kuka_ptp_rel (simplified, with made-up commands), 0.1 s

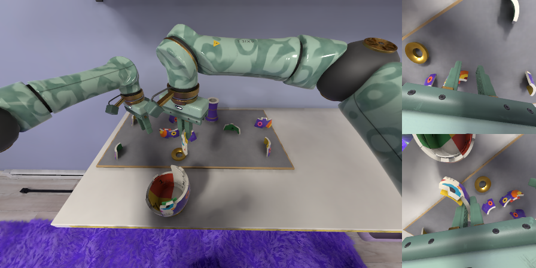R joints 116 13 -91 92 -112 107 -103, 491 4 174, 3 5 -100, 52 85 6, 7. L joints 105 22 -95 63 132 -107 28, 624 159 91, -6 -6 -100, 72 69 -8, 30. Torso joints 237. Base. Camera 193 -9 459, 71 -8 -70, -11 -99 0

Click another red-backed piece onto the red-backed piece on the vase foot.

R: PTP_REL {A1 0.15, A2 -1.81, A3 0.23, A4 1.80, A5 1.26, A6 -1.14, A7 -6.24}
R: GRIP(0.0)
L: PTP_REL {A1 -0.42, A2 -2.41, A3 0.43, A4 -4.94, A5 0.07, A6 -0.75, A7 -2.29}
